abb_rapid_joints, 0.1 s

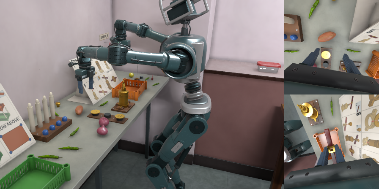R joints 103 29 -82 103 104 -101 -4, 412 -83 258, 0 0 -100, 98 -17 0, 21. L joints 102 34 -107 80 102 -81 -155, 543 195 142, 1 -1 -100, -32 -95 1, 76. Torso joints 383. Base. Camera 31 1485 642, 14 -92 -36, -99 -16 3
T_ROB_R: MoveAbsJ [102.7,29.1,-81.7,103.2,104.1,-101.3,-3.7], vmax, fine, tool0;
T_ROB_R: g_MoveTo 21.4;
T_ROB_L: MoveAbsJ [101.9,34.4,-106.6,80.2,101.6,-81.4,-155.2], vmax, fine, tool0;
T_ROB_L: g_MoveTo 76.3;
Set_torso [382.7];
Set_base [0.0,0.0,0.0];

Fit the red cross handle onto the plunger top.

T_ROB_R: MoveAbsJ [104.7,18.6,-82.5,99.2,105.7,-99.5,2.9], vmax, fine, tool0;
T_ROB_R: g_MoveTo 11.1;
Set_base [0.0,0.3,0.0];
